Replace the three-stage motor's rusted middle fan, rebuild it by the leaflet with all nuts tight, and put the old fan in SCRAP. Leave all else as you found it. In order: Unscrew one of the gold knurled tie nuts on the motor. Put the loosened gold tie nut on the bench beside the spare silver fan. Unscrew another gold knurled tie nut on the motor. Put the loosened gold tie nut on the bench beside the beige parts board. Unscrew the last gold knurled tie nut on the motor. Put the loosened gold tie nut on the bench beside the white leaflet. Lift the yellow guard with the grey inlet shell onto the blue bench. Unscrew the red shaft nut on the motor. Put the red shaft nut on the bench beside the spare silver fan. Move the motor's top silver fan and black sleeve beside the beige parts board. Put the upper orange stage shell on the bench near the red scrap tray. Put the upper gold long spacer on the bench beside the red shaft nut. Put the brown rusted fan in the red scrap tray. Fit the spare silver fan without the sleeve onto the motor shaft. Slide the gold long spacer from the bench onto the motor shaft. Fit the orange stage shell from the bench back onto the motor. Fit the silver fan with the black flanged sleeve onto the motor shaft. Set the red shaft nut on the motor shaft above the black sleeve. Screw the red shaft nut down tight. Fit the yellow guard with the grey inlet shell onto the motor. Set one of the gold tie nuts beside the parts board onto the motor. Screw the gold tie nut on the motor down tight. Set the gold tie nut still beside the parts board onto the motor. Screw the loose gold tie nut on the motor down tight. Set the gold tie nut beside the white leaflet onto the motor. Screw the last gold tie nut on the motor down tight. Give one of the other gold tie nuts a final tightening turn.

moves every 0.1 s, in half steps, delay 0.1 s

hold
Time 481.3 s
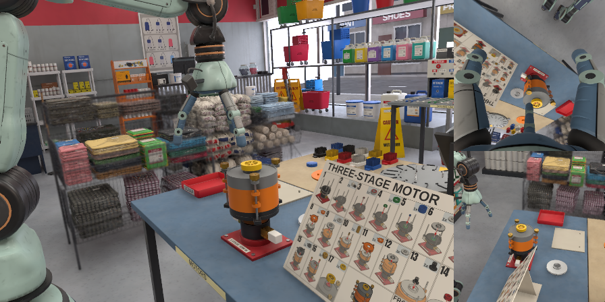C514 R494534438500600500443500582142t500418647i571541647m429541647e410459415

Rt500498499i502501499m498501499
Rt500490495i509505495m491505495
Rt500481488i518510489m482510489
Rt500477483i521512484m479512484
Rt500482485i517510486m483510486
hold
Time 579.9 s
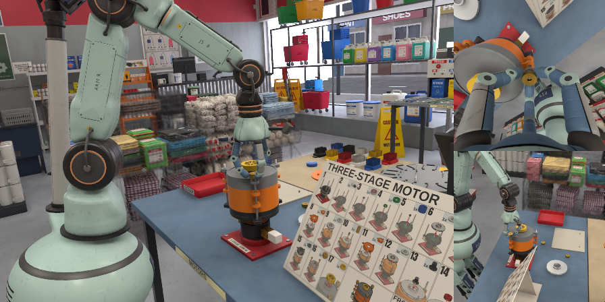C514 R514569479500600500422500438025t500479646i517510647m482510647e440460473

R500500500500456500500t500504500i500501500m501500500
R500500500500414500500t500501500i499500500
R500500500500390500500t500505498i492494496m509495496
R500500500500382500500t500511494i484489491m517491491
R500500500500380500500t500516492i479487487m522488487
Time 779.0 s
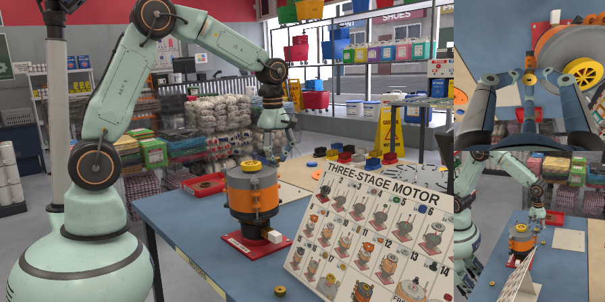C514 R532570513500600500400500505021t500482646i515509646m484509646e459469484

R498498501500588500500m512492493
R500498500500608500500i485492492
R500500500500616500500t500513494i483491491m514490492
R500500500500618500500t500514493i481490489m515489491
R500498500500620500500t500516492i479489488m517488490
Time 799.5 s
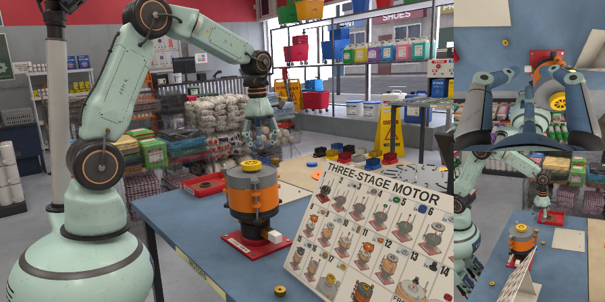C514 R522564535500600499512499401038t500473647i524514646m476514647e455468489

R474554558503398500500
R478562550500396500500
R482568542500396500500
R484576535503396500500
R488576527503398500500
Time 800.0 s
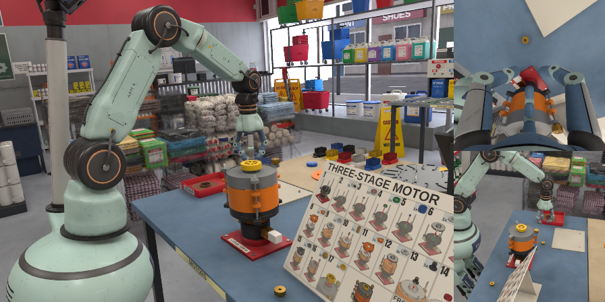C514 R514581551500600499593500464038t500473647i524514646m476514647e460475500

R489580521501398502500
R491582517500398500500
R495584514502400499500
R497582510503412500500
R498576504500438500500
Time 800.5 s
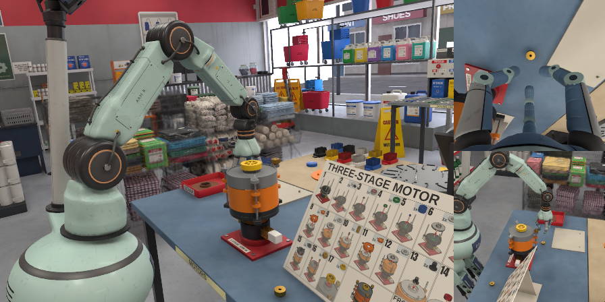C514 R512604556500600500584500554038t500473647i524514646m476514647e467485509

R498566501500462500500
R498544501
R500526500
R500510500502500499500
hold
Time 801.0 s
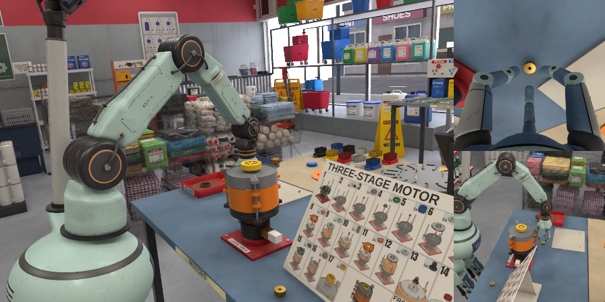C514 R511616556500600500569500573038t500473647i524514646m476514647e470490513

hold
hold
hold
R500510500
R501522502
R501532502
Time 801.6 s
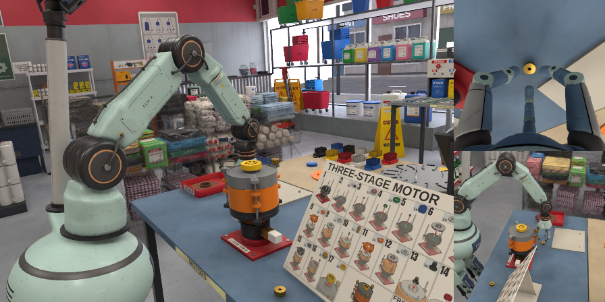C514 R511618556500600500569500573038t500473647i524514646m476514647e471492514

R500538500t500505500i497498500m504497500
R500530500
R500520500t500505500i497498500m504497500
R500510500t500505500i496498500m505497500
Rt500505500i496498500m505498500
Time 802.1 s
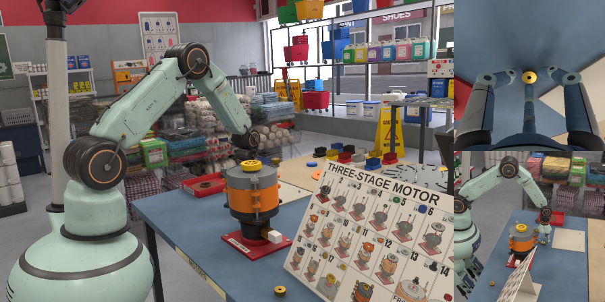C514 R511626556500600500569500573029t500478647i521512646m480511647e473496516

Rt500505500i496498500m505498500
Rt500505500i496498500m505497500
Rt500501500i499499500m502498499
Rt500507497i492495496m509494495
Rt500512493i484491491m517490490
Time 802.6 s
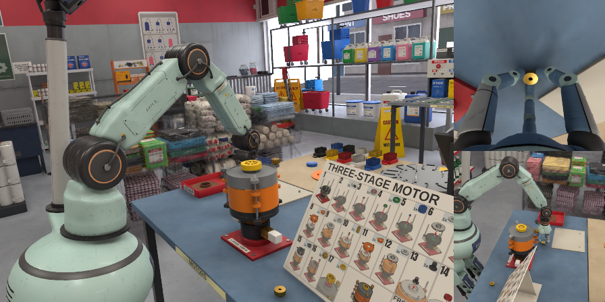C514 R511626557500600500569500573022t500482647i518511647m484510648e473496516

Rt500516491i480488488m521488487
R500498500m520488488
R500486500i481489489
R500468500500496500500
R499438498500480500500
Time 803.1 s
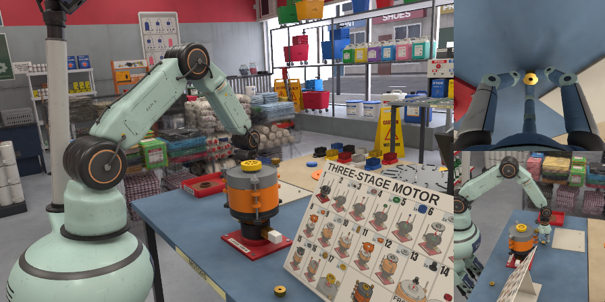C514 R511625557500600500569500573019t500484646i517510646m485509646e473495516

R498414497500462500500
R495398494500436500500
R494394489498412501500
R493394485498400501500
R491394479500396500500
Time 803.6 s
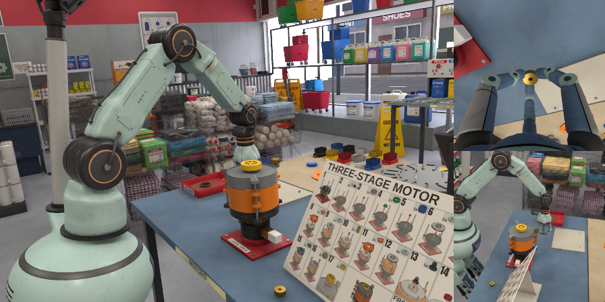C514 R510599555500600500518500598019t500484646i517510646m485509646e462479505

R487398470500398500500
R485400461500398500500
R480408450498396501500
R475418441498396501500
R470432427498398501500
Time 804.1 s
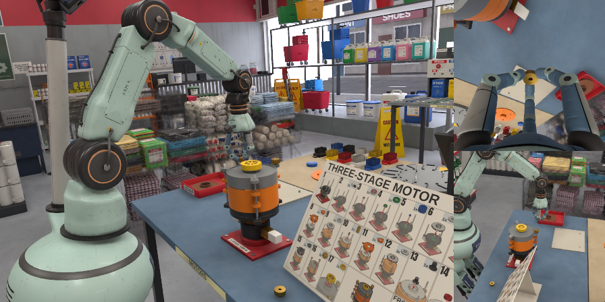C514 R507574546500600501436500576019t500484646i517510646m485509646e451468493

R466444416500396500500
R464462407500398500500
R463480405498408501500
R466494416498430501500
R472504431498454501500
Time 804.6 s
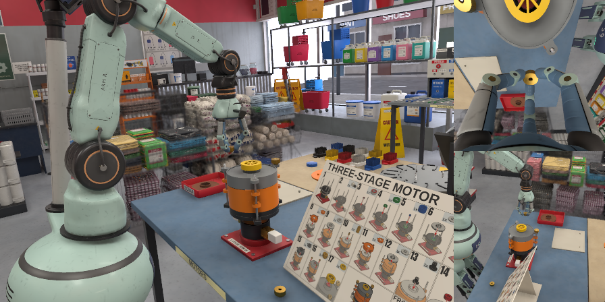C514 R498561522500600501400500494019t500484646i517510646m485509646e435459476

R482514456497478500500
R491516479499494498500
R498510491t500514493i480490489m519487488
R500504497498500501500
hold
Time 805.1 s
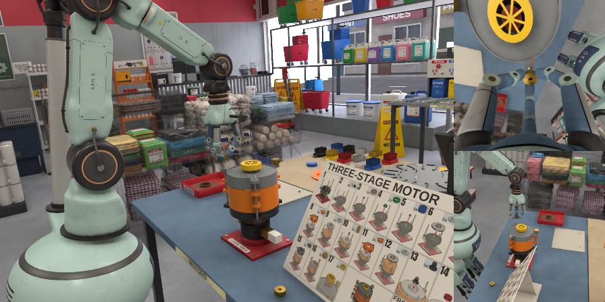C514 R494563511500600500404500473019t500484646i517510646m485509646e428458472

hold
R501506502
R502512503
R502518503
R501520502
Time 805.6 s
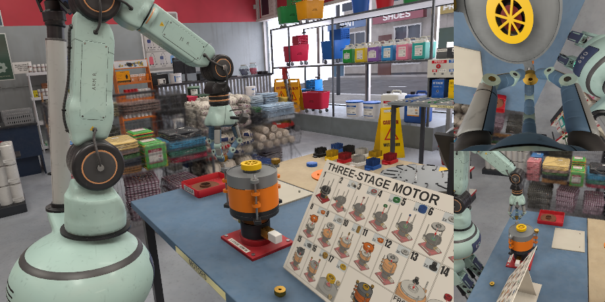C514 R494565512500600500404500473019t500484646i516510646m485509646e430458473

R500518500
R500516500502504499500
R500510500502530499500
R500504497500560500500
R500500497500586500500
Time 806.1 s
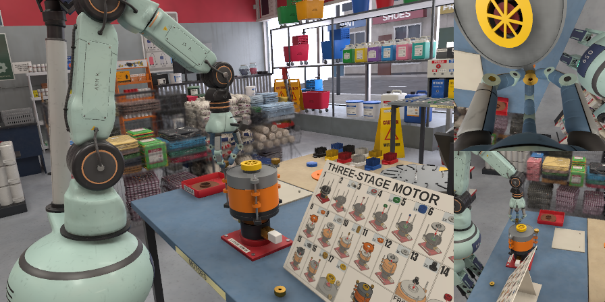C514 R494569512500600500402500482019t500484646i517510646m485509646e432458474

R502500499498606501500
R500502497498614501500
R499502498500616500500
R499500498500616500500
R499500498500614500500i481489489m520489487
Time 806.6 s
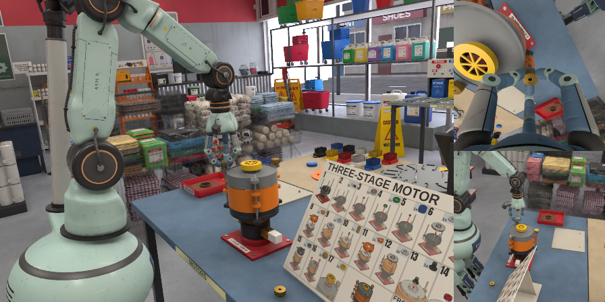C514 R494569511500600500429500570019t500484646i516510646m485509646e432458474

R499502498500614500500
R499500498498614501500
R499500498498616501500
R497502500500616500500
R497500500500616500500
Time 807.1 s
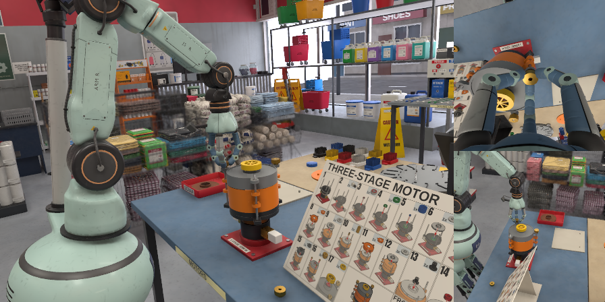C514 R494569511500600500539500592019t500484646i517509646m486509646e431458474

R497500500500616500500
R497500500500614500500m519487488
R497500500500614500500
R498500501500614500500
R498500501500614500500
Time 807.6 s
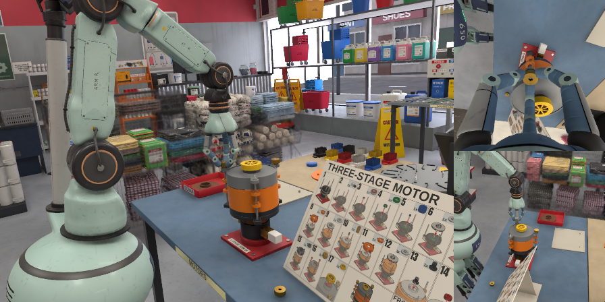C514 R493569511500600500600500508019t500484646i517510646m486509646e431458474

R498500501500616500500
R498500501500616500500
R500500503500614500500
R500500503500614500500
R501500502500616500500
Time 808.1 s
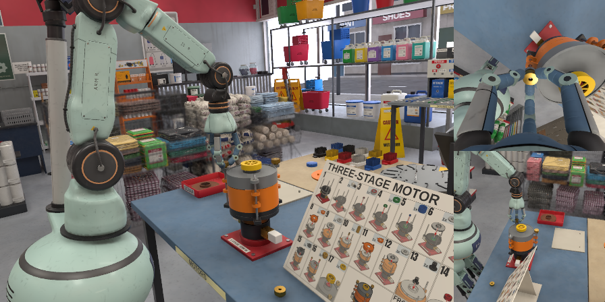C514 R493569512500600500563500422019t500484646i517509646m485509646e431458474

R501500502500614500500
R501500502500616500500
R501502502498612501500t500511495i484493492m514490492
R501502502498598501500t500504499i494497498m505496498
R500500500500572500500t500499500i501500500m499501500
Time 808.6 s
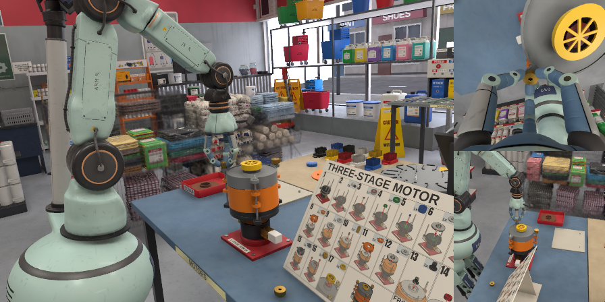C514 R494569512500600500453500412020t500484646i517510646m485509646e432458474

R500500497500514500500t500497500i503501500m497502500
R499502496500456500500t500495500i504502500m496502500
R500502497500414500500
R500500500500394500500i500501500m498501500
R500500500500388500500t500498500i499500500m498501500
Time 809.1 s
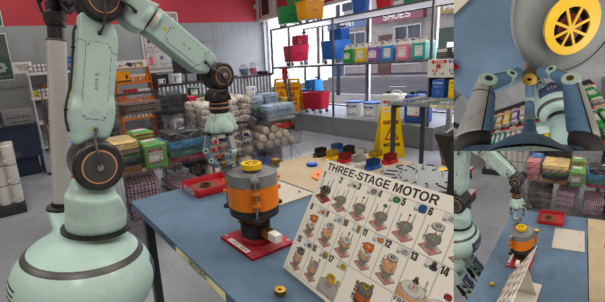C514 R494569511500600500477500403029t500478647i521511646m481512647e432458474

R500500500500388500500i499500500
R500500500501384502500t500498500
R500500500501384502500i501501500m499500500
R500500500502384499500
R500500500502384499500
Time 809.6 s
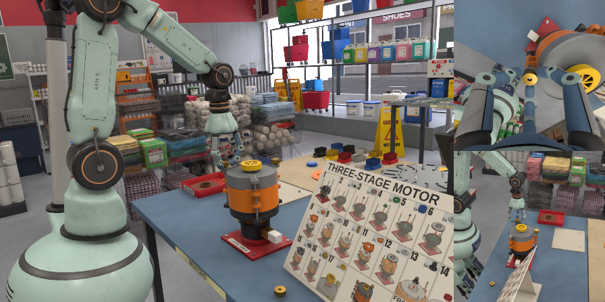C514 R494569512500600500566500425031t500476647i520512646m480512647e432458474

R500500500500388500500
R500500500500384500500
R500500500500386500500
R500500500500386500500
R500500500500386500500
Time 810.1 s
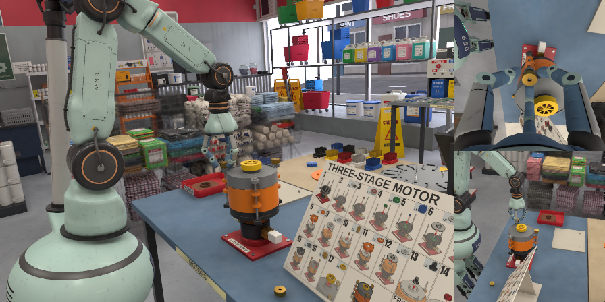C514 R494569512500600500597500525033t500476647i521512646m479512647e431458474

R500500500500384500500
R500500500500384500500
R500500500500384500500
R500500500500384500500
R500500500500384500500
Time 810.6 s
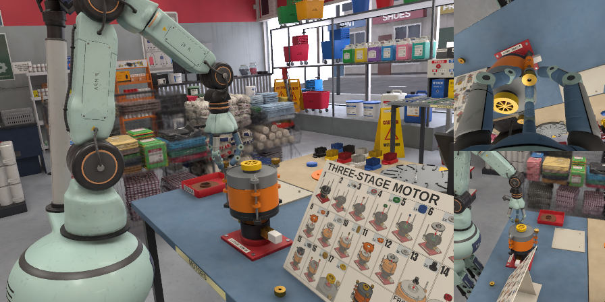C514 R493569512500600500524500597033t500476647i521512646m479512647e431458474

R500500500500384500500
R500500500500386500500
R500500500500386500500
R500500500500386500500
R500500500500384500500
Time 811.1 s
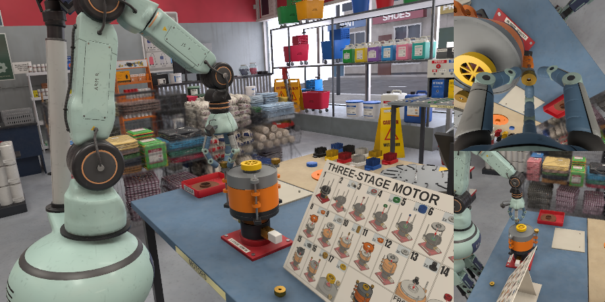C514 R494569511500600500418500558033t500476647i521512646m479512647e431458474

R500500500500390500500t500505500i497498500m504497500
R500500500500402500500
R500500500500424500500t500505500i496498500m504497500
R500500500500456500500i496498500m505497500
Rt500500499
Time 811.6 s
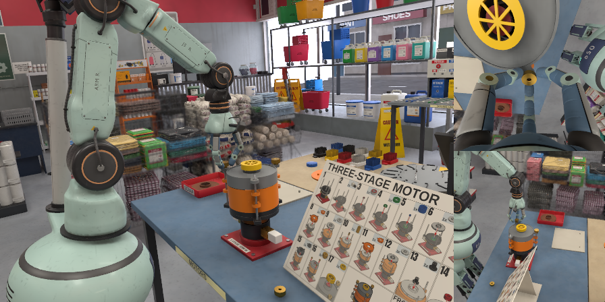C514 R494569512500600500402500478025t500480647i519511646m482510647e432458474

Rt500499500i496498501m501500500
Rt500505498i496498498m505497497
R500500500500506500500t500511496i489493494m513493493
R500500500500530500500t500513494i486492491m516491491
R500500500500560500500t500512495
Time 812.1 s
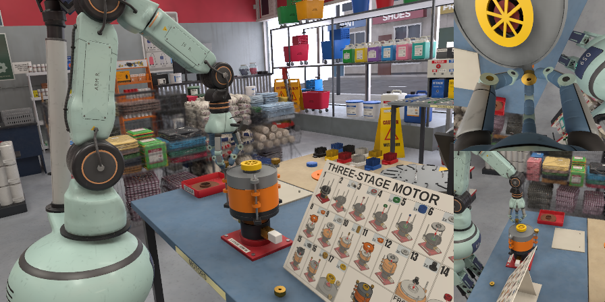C514 R494569512500600500403500474021t500481646i516509646m484509647e432458474

R500500500500588500500i487493493
R500498500500606500500
R500498500500614500500t500512495i486493493m515491492
R499500498500614500500t500514494i484492491m517490490
R499500498500614500500t500515493i482491490m519489489
